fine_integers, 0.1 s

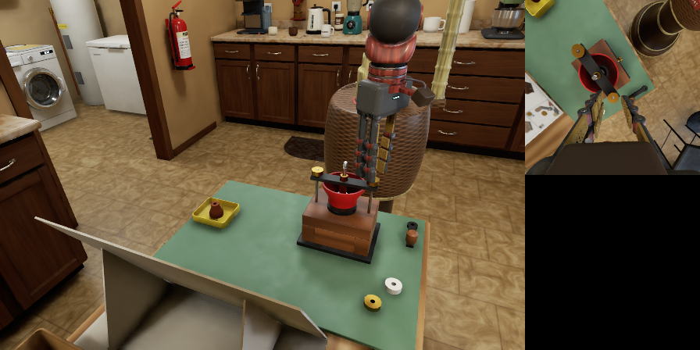R 633 48 1053, 0 0 -100, -81 58 0, 37. Camera 1267 78 1399, -79 -35 -51, -38 93 -5
63269,4804,105310,14395,-27918,-40,3653

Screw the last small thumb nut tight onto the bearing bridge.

63028,2520,108869,15076,-27522,-19,3653
